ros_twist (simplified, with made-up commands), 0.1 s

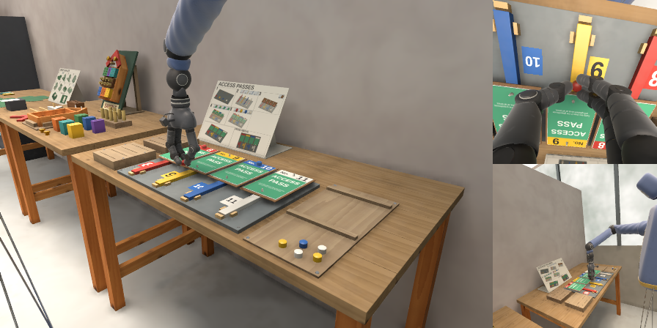R 681 -149 64, -1 0 -100, -16 99 0, 6, tips 0 -15 176, 15 12 178, -15 14 178. Base. Camera 112 -1089 444, 63 70 -35, 74 -67 -1

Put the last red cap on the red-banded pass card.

twist: {linear: {x: 0.006, y: 0.243, z: -0.003}, angular: {x: 0.02, y: 0.03, z: -0.19}}
gripper: {position: 0.000}
thumb: {thumb_x: 0.000, thumb_y: 0.000, thumb_z: 0.000}
index: {index_x: 0.000, index_y: 0.000, index_z: 0.000}
middle: {middle_x: 0.000, middle_y: 0.000, middle_z: 0.000}
cmd_vel: {linear: {x: 0.000, y: 0.000}, angular: {z: 0.00}}
